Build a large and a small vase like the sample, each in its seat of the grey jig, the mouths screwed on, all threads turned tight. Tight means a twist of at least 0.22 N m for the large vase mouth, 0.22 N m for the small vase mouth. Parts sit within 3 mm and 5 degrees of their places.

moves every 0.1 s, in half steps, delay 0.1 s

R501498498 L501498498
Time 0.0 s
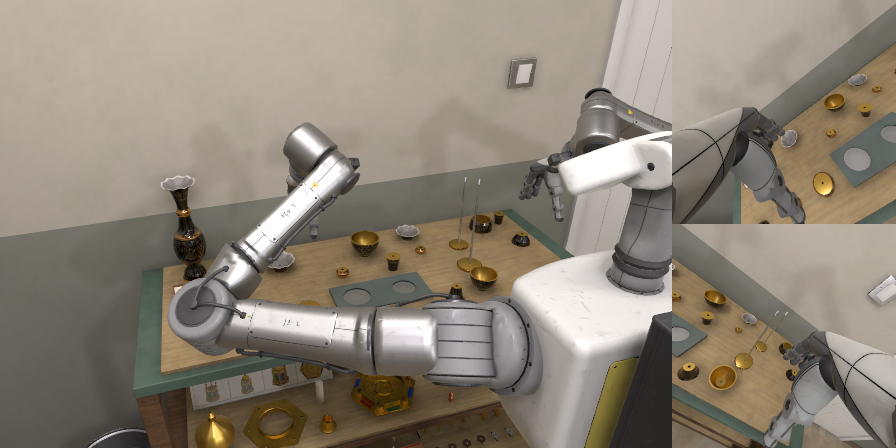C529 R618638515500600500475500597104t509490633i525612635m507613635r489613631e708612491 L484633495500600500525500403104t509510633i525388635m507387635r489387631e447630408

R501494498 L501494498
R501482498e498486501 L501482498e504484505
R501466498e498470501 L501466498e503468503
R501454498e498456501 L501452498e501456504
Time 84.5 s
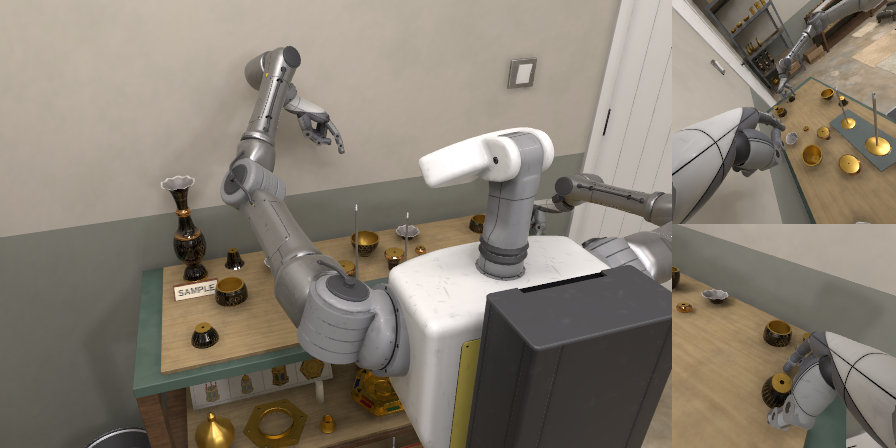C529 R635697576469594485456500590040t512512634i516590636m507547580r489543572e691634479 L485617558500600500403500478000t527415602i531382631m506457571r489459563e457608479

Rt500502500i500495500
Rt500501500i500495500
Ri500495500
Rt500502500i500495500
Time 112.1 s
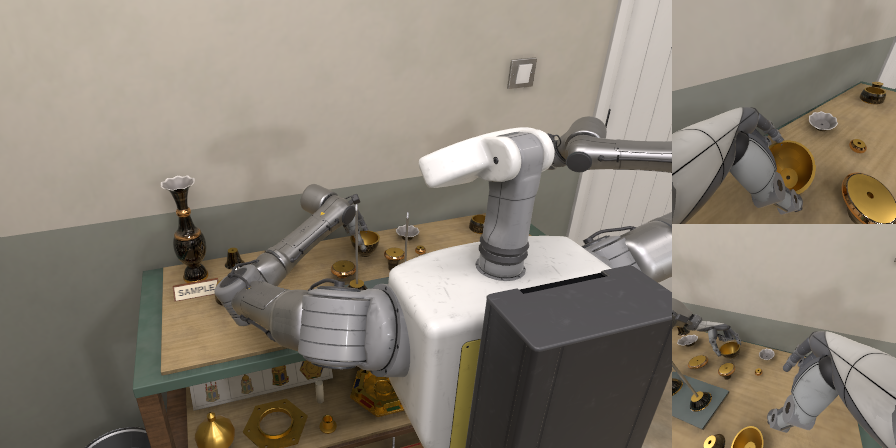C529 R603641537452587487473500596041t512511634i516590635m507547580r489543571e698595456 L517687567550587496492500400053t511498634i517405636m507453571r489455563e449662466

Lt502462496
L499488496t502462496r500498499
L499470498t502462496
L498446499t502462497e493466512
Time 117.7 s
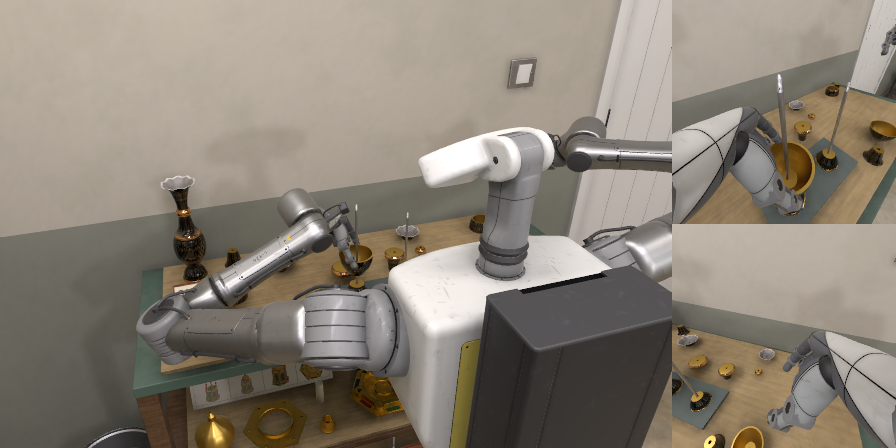C529 R603641537452587487473500596041t512511634i516590635m507547580r489543571e698595456 L509670512550587496492500400054t511498634i515406635m507452568r489453560e420662434

L499532496t503470499i502527498
L499516498t501490501i500509500
Lt500501500i499500500
L499500498
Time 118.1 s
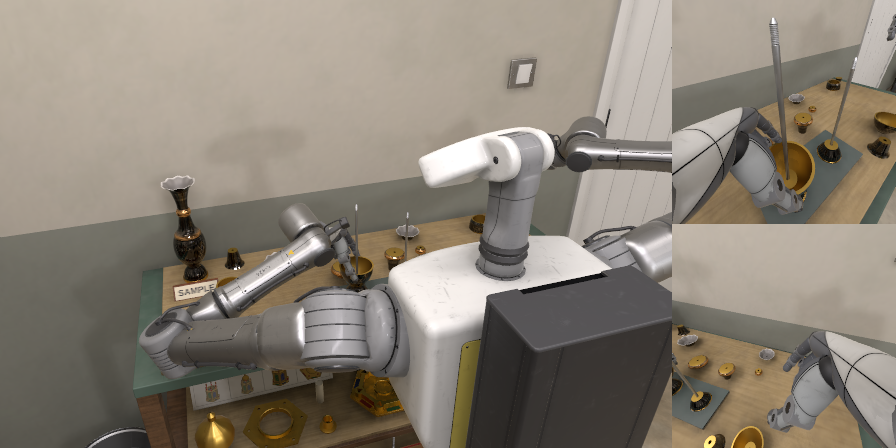C529 R603641537452587487473500596041t512511634i516590635m507547580r489543571e698595456 L509675512550587496493500400055t510499634i515405635m507452568r489453560e421665432

Lt500501500i499500500
Li499500500
Lt500502500i500498500
Lt499506500i501491500m500501503r500501503
Lt499508499i502487499m500501507r500503507
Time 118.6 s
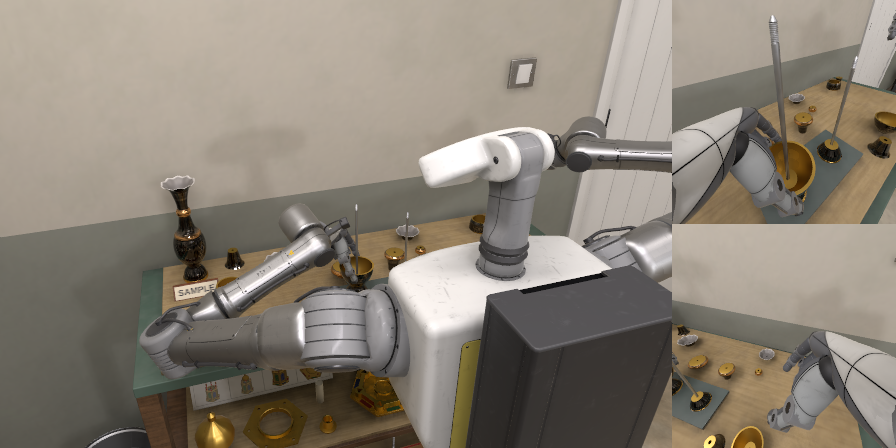C529 R603641537452587487473500596041t512511634i516590635m507547580r489543571e698595456 L509675512550587496493500400059t510502634i514402635m507452568r489453560e421665432

Li501491500m500502508r500503507
Lt500501500m500500507r500502507
R499502496500498500500t500497500i500503500 L497496497m500500505
R497516490500494500500t499494500i500506500 L489480499t500498500r500500503
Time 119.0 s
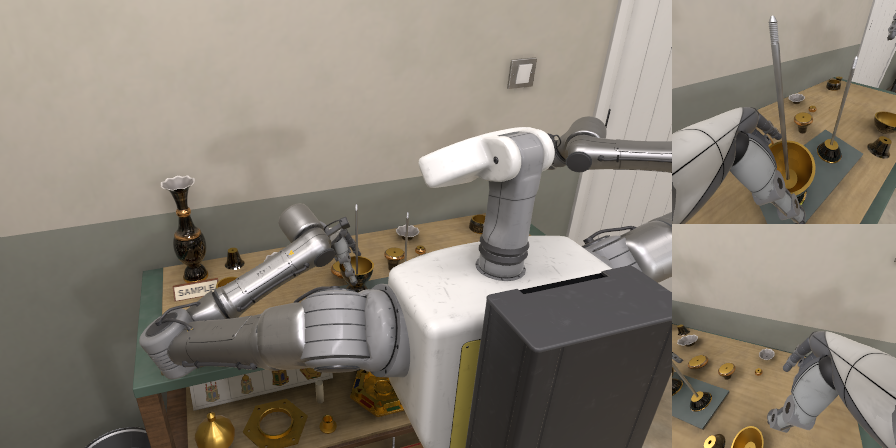C529 R603641537452587486473500596041t512511634i516590635m507547580r489543571e698595456 L509675512550587496493500400071t509509633i516391635m507453577r489457569e421665432

R496536485500490500500t499491500i500509500 L479462500t500498500m500500502
R494558479500484500500t499491500i500509500 L469446500r500500501
R493576475500478500500 L460434499
R494586471500476500500 L451430497500496500500
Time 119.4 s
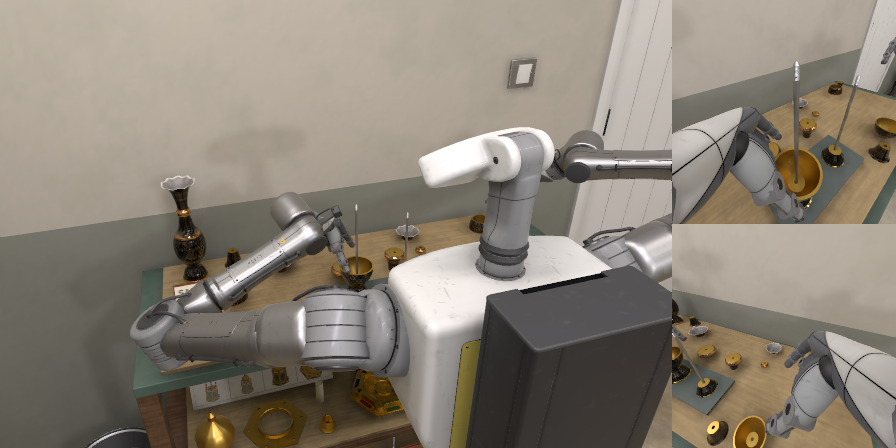C529 R602651534453586482464500593056t511502634i516601636m507547580r489543571e698596457 L504666512550587496493500400069t509507634i516391635m507453580r489456571e418659432

R493588469500476500500 L444432493500490500500
R492582471500476500500 L430444480500486500500
R491572474500478500500 L417460469500484500500
R488556478502484499500 L411472462500484500500
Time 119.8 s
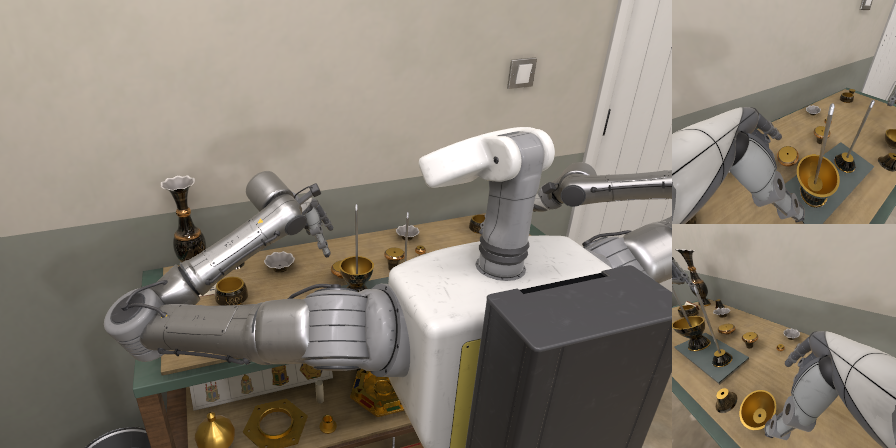C529 R600670528457586473447500585058t510500634i516602635m507547580r489543571e699603461 L491653509550587501501500400069t509507633i516391635m507453580r489457571e411648425

R487542483502490499500e495528520 L408478461500484500500
R491522490500494500500 L408480461500484500500
L411480462500484500500
L413476464500486500500
